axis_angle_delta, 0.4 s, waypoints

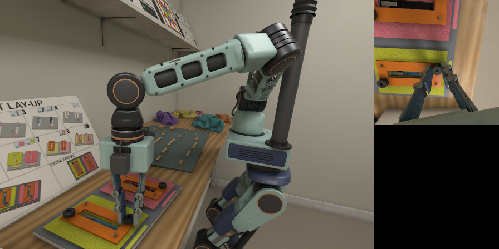R 268 532 49, 0 -1 -100, -97 -25 0, 23. Base. Camera 47 845 359, 29 -93 -24, -95 -31 6

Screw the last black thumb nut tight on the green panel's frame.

position: -0.1 0.3 -0.3; rotation: 0.00 0.00 -1.00 47.0; gripper: 1.7
base: 0.0 0.0 0.0
